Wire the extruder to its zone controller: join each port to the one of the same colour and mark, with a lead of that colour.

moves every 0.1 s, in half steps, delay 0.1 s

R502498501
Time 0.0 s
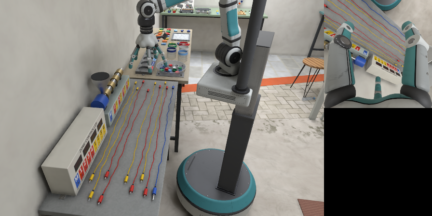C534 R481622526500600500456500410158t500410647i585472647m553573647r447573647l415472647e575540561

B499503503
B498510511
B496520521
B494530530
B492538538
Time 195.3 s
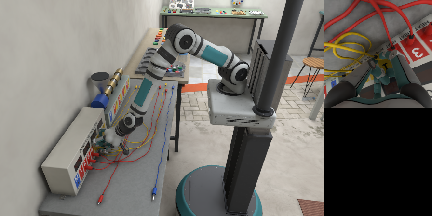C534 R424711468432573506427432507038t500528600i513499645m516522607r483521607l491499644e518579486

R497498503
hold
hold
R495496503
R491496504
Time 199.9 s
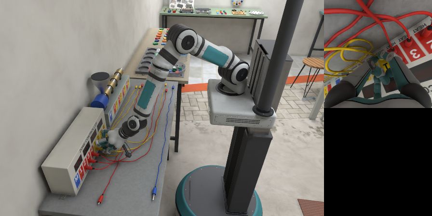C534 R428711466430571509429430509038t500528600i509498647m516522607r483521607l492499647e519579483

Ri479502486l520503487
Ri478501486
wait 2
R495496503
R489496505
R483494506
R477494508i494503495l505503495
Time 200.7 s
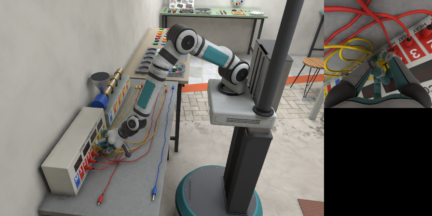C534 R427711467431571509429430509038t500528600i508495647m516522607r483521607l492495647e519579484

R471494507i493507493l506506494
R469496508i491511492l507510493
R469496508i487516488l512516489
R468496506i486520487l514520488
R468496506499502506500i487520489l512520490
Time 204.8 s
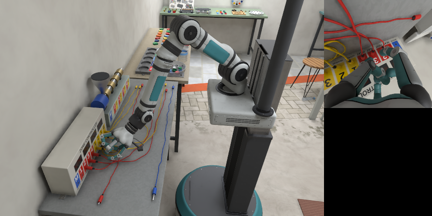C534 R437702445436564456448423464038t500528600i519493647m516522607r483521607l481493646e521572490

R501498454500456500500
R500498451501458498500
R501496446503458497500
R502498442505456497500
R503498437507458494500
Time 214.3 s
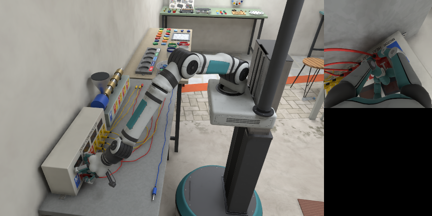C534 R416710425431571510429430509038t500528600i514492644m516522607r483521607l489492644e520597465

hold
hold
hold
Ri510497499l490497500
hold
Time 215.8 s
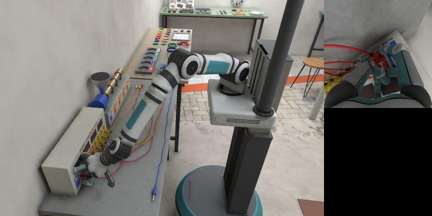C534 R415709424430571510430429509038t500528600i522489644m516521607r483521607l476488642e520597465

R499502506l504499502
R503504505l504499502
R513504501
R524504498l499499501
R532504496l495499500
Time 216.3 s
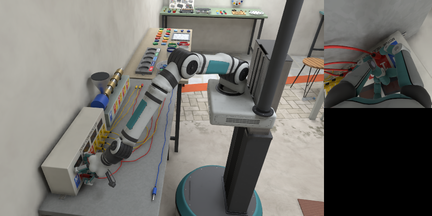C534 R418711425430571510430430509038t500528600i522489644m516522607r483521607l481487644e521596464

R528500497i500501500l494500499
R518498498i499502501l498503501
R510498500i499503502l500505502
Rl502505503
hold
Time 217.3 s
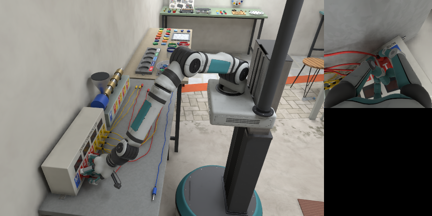C534 R422711424430571509430430509038t500528600i513496647m516522607r483521607l486495647e522594463

Ri491503497l510503497
Ri493502497l508503497
Ri489503495l512504494
Ri486504494l516505491
Ri486504493l518505489
Ri483503491l519505487
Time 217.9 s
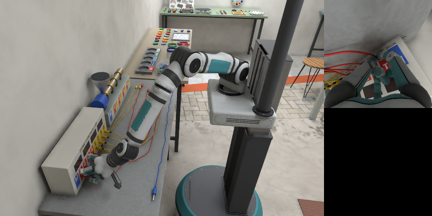C534 R422711424430571509430430509038t500528600i509498647m516522607r483521607l491498647e522594463

Ri480503487l520504486
Ri479502486l521503486
hold
R495496503
R489494507
R483494508
R477494508i493503494l507504495
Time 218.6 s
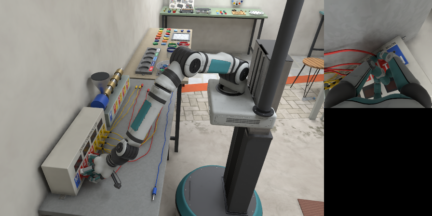C534 R422711424430571509429430509038t500528600i508496647m516522607r483521607l492495647e522594464

R473494507i491507493l510509492
R469492508i490512491l511514490
R471492507i485518487l514520487
R471492509499500504500i485521486l515521486
R471492509i486520487
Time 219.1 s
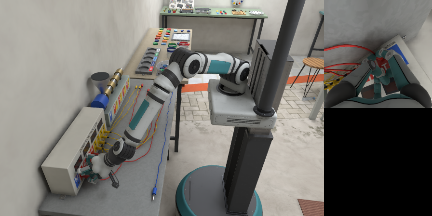C534 R420711424431572509428431509038t500528600i509492646m516522607r483521607l492491646e521596464

hold
hold
hold
hold
R479496505
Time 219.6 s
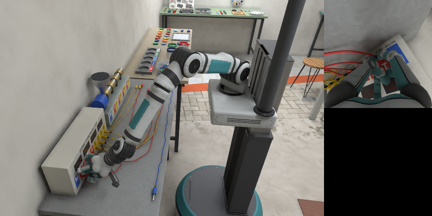C534 R420710424431572509429430509038t500528600i509497645m516522607r483521607l492496645e521595464

R487498505
R497498503
R507496502
R509494502
R508492500i492494499l505494500
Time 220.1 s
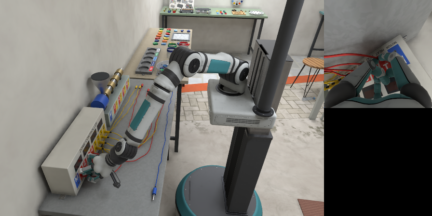C534 R421711425431571509429430509038t500528600i510505644m516522607r483521607l492505644e522594464

Ri487487499l509486500
Ri485488498l511487499
Ri484489494l513488496
Ri484493491l514492493
Ri500491498l497489499
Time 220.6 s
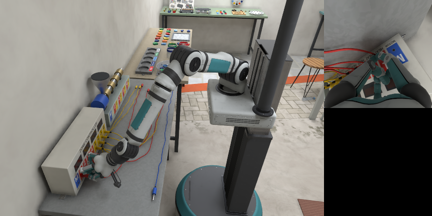C534 R422710424429570509430429509038t500528600i504495647m516522607r483521607l494495647e522593464

Ri508492501l492490501
Ri509494501l492492501
Ri511499501l490496500
Ri512503501l489502500
Ri508504500l493505500
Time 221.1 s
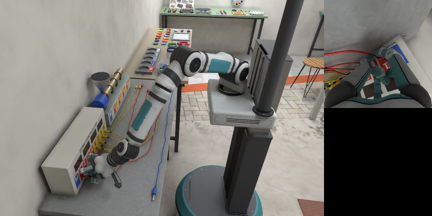C534 R422711424430571509430429509038t500528600i513490646m516522607r483521607l485487647e522594464

Ri505503500l497505500
hold
Rl501502500
hold
hold
R513490501
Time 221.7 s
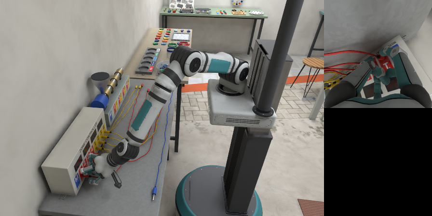C534 R422711424430571509430429509038t500528600i519493647m516522607r483521607l481493647e522594464

R527480500500496500500
R549466496500488500500
R569462495500480498500
R575468494500470498500
R569480495501462496500
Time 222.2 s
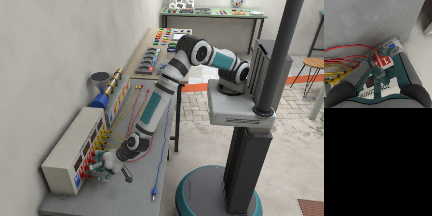C534 R436703422430571498429430498038t500528600i519493647m516522607r483521607l481494647e529580466

R563490497501460496500
R557494498499460496500
R553496497501462496500
R549496498501466498500
R547496497501466498500
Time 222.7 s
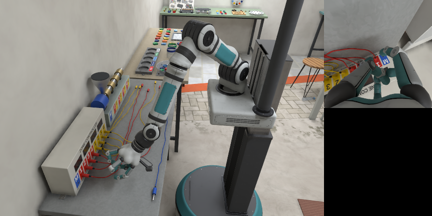C534 R452702421437574475432432472038t500528600i519493647m516522607r483521607l481494647e534570472

R547496497501466498500
R545496499501466498500
R547498497501464498500
R549498496501464498500
R550498496501464498500
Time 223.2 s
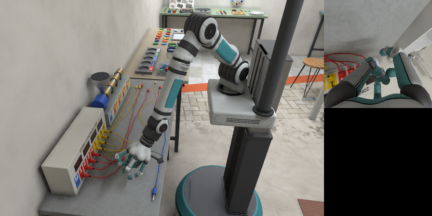C534 R465702419450576458443435450038t500528600i519493647m516522607r483521607l481494647e535565476

R552498495501462496500
R554498495501458498500
R557500496503456497500
R559502496503458497500
R554500495503460497500
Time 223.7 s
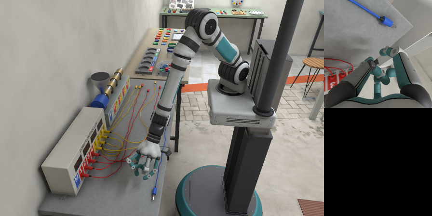C534 R478702417469578446462437432038t500528600i519493647m516522607r483521607l481494647e536563479

R550500496501462498500
R545502497502466500500
R539502499502472500500
R530498497502478500500
R522498499502484500500
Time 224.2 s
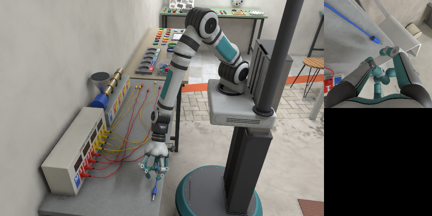C534 R491703416489580441486440422038t500528600i519493647m516522607r483521607l481494647e536562480

R516498498500490500500
R510500500500494500500
hold
hold
hold
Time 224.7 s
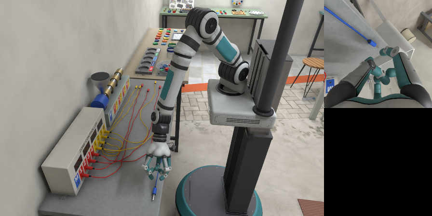C534 R493703415492580440490440421038t500528600i519493647m516522607r483521607l481494647e536562480

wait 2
R500502498496500501500
R498510490492500500500
R493522481486500501500
R492534477482502502500
R493546481484502504500
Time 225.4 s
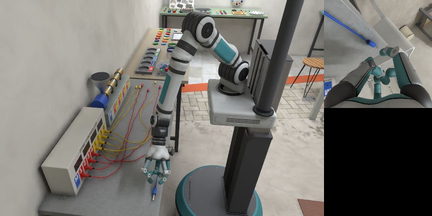C534 R492708411491574433490433427038t500528600i519493647m516522607r483521607l481494647e531569477

R498550490490500502500
R499540496
R502528501498500500500
R502516501
R502508501
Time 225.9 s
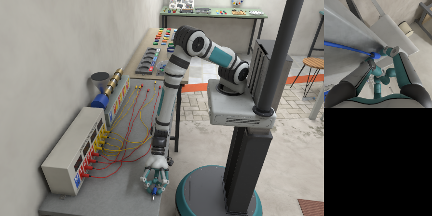C534 R491718410491571430491429430038t500528600i519495646m516522607r483521607l481495646e525578473

Rl499498500
Ri501497501l498496501
Ri501495502l497494501
Ri502494503l496493502
Ri489499499l509498500
Ri481504489l516503494
Ri481504488l515503494
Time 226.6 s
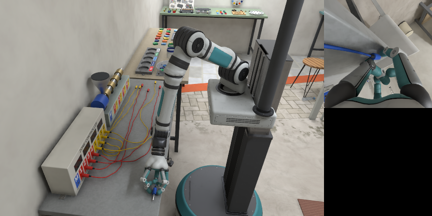C534 R491718410490571430491429430038t500528600i515495646m516522607r483521607l484495646e525578473

R502500501i487503490l509499496
Ri488500493l510496496
Ri489500494
hold
Ri490500494
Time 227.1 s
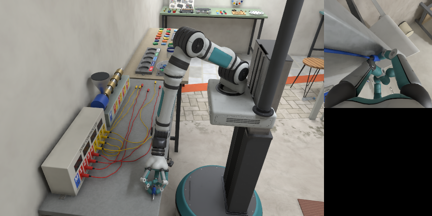C534 R491719410491571430491429430038t500528600i512498643m516522607r483521607l485497646e525578473

hold
hold
R502494501
R500490502
R497480503
R493472504
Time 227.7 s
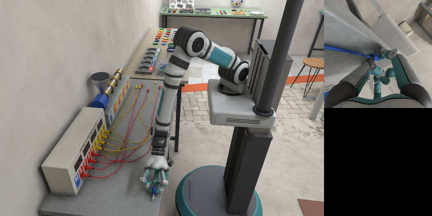C534 R491718410491571430490429430038t500528600i511498643m516522607r483521607l485493647e526577474

R483472504
R470478505
R465486507
R465496507
R468508506
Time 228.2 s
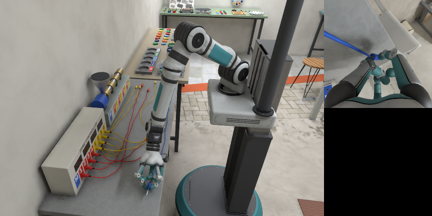C534 R483712411491571430490429430038t500528600i511498642m516522607r483521607l485491647e525575477

R476516504
R488518503
R496516501
R499512502
R500508502
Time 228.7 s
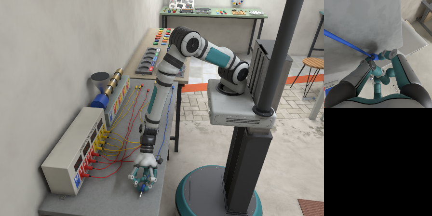C534 R479717411491571430490429430038t500528600i510498642m516522607r483521607l485491647e521580477

hold
hold
Ri507497499l497499500
Ri509496500l495499500
Ri509496500l493499500
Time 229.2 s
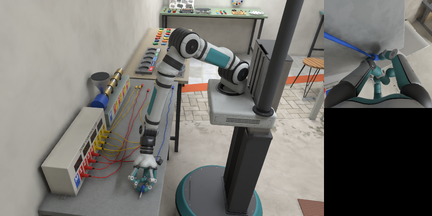C534 R479718411490571430490429430038t500528600i513498641m516522607r483521607l485492646e521581477

Ri509496499l492498501
Ri507498499l493497502
Ri503500500l496496503
Ri500501501l502496503
Rl508497501
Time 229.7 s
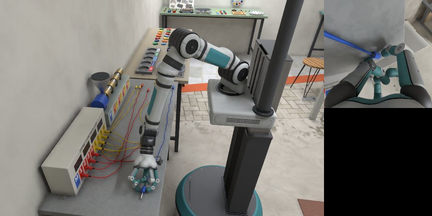C534 R479718411490571430490429430038t500528600i523494641m516522607r483521607l480492647e521581477

Rl511497500
Rl510496499
Rl506495498
Rl499494499
Rl491494500
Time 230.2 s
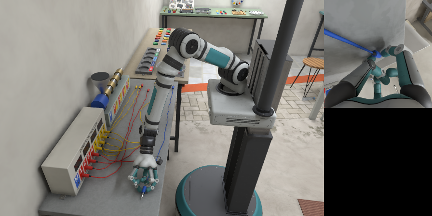C534 R478718411490571430490429430038t500528600i522495642m516522607r483521607l491491646e521581477

Rl490498500
Rl489501500
Rl484502503
Rl485502505
R502494501l495501504
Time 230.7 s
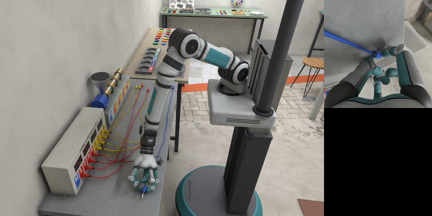C534 R479718411491571430490429430038t500528600i522495642m516522607r483521607l478492646e521581477

R503492503500502500500l509500501
R504492507500506500500l512495500
R506494509500508500500l512499498
R505502511500508500500i498499503l503501498
R502508510500508500500i497499503l498503499
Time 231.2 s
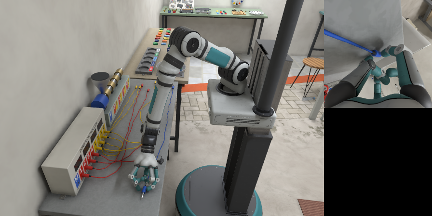C534 R479717412488571431487430430038t500528600i522495642m516522607r483521607l485490648e522579477

R494506508498510500500
R489500505498512500500i498500502l493502500
R497500503l491500501
R506500501l490499501
R506502501l497498501
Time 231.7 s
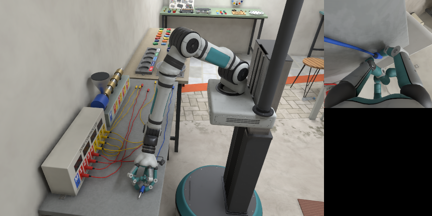C534 R477718414482570431482429432038t500528600i519495645m516522607r483521607l479495646e522580477

R504502501i501499501l501496502
Ri502498502l506494502
Ri503496502l510492501
Ri503495502l511489500
Ri503495502l510488499
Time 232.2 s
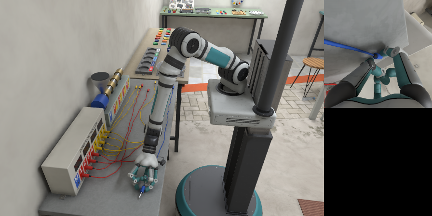C534 R478718414482570431482429432038t500528600i519495646m516522607r483521607l481496647e522580477

R504504501502500500500i489501500l512496498
Ri486504496l519506487
Ri487503495l517507488
Ri489499495l516505488
Ri488495495l513501491
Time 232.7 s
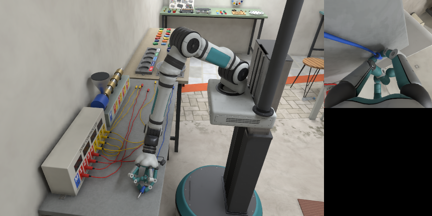C534 R478719414482571432482429432038t500528600i518499648m516522607r483521607l492497644e522580476

Rl512500492
hold
Rl511501493
hold
hold
Ri482502492l517506487
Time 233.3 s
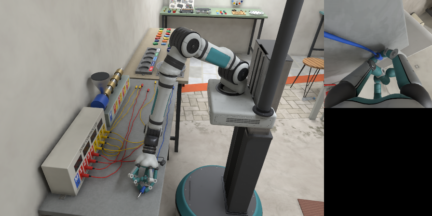C534 R478719414482571432482429432038t500528600i518498647m516522607r483521607l492497644e522580476

Ri480503489l518507486
Rl518506487
Ri481501490l517502488
Rl516498490
Ri480501489l516497490
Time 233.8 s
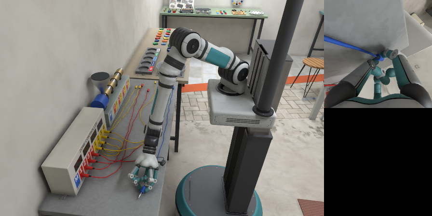C534 R478719414482571432482429432038t500528600i518500647m516522607r483521607l492502642e522580476

Ri480502489
hold
hold
R494488501
R484476504498504500500
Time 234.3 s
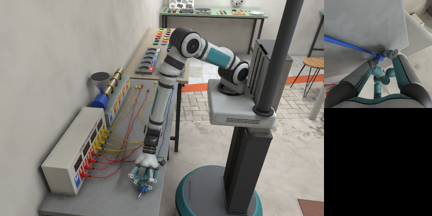C534 R478719414482571432482429431038t500528600i518499648m516522607r483521607l492501642e522579477

R468462504498514500500
R458452504496524501500
R455454503497532503500
R462466503495540503500
R467476500495542503500
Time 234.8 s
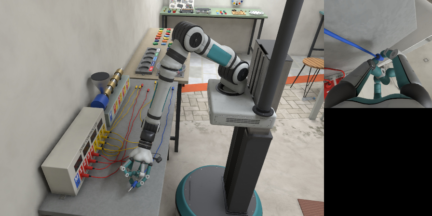C534 R467709414468569435469427439038t500528600i518499648m516522607r483521607l492501642e526573478

R471482499495542503500
R473484498497542505500
R473488498497542505500
R473490498497542503500
R471492499499542502500
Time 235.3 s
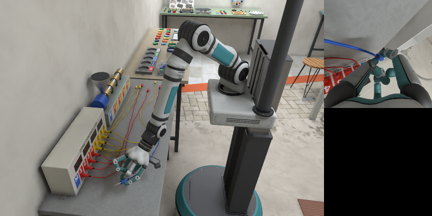C534 R458705414442565450451424458038t500528600i518499648m516522607r483521607l492501642e531573472

R469492499500542502500
R469496499502540500500
R467498498501538498500
R467500500503536495500
R467502500502534493500
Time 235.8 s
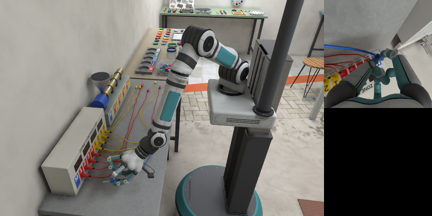C534 R448704414429566475438425478038t500528600i518499648m516522607r483521607l492501642e533577465

R465506500501530489500
R463510499501530489500
R459516500501528489500
R459524500501526489500
R464528503500520492500
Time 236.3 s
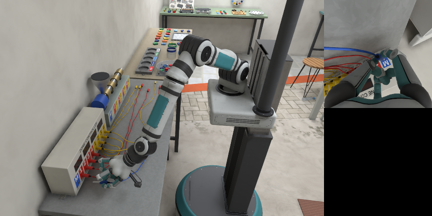C534 R438707413431572494428431494038t500528600i518499648m516522607r483521607l492501642e530584462

R470528505499512496500
R479522505500506498500
R488512503
R497504503
hold
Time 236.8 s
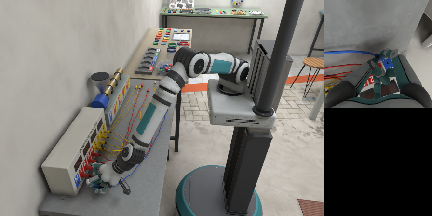C534 R430714414434575502425434502038t500528600i518499648m516522607r483521607l492501642e525594460

hold
hold
hold
R498494500
R492490502500502500500
R484484504
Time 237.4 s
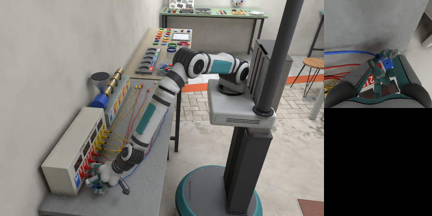C534 R429714414434575502425434502038t500528600i518499648m516522607r483521607l492501642e525594460

R479480505500502498500
R477484506
R477490506
R483496504
R488496503
